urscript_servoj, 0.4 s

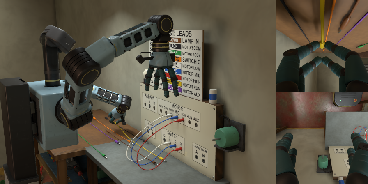R joints 18 136 4 93 -42 108 95, 321 -419 443, 0 0 -100, 0 100 0, 112, tips 19 -66 131, 19 66 131, -19 66 131, -19 -66 131. L joints 86 48 -110 69 50 -90 30, 549 520 72, 1 77 -64, -100 1 0, 8, tips 18 12 130, 19 -12 130, -19 -8 129, -19 7 129. Torso joints 684. Base. Camera -312 -1460 691, 45 87 -20, 88 -47 -3
servoj([0.3172, 2.3701, 0.0664, 1.6278, -0.7397, 1.8922, 1.6631]) # right
rq_move(0) # right
set_thumb([0.019, -0.066, 0.131]) # right
set_index([0.019, 0.066, 0.131]) # right
set_middle([-0.019, 0.066, 0.131]) # right
set_ring([-0.019, -0.066, 0.131]) # right
servoj([1.5032, 0.8401, -1.9268, 1.2079, 0.8723, -1.5628, 0.5208]) # left
rq_move(236) # left
set_thumb([0.018, 0.012, 0.130]) # left
set_index([0.019, -0.012, 0.130]) # left
set_middle([-0.019, -0.008, 0.129]) # left
set_ring([-0.019, 0.007, 0.129]) # left
set_torso([0.684])
set_base([0.000, 0.000, 0.0000])

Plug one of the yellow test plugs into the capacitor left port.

servoj([1.6254, 1.1152, -1.9097, 1.5244, 0.8377, -1.7039, 0.5107]) # left
rq_move(254) # left
set_thumb([0.018, 0.007, 0.129]) # left
set_index([0.019, -0.003, 0.127]) # left
set_middle([-0.019, -0.003, 0.127]) # left
set_ring([-0.019, 0.003, 0.127]) # left
set_base([0.000, 0.000, -0.0002])
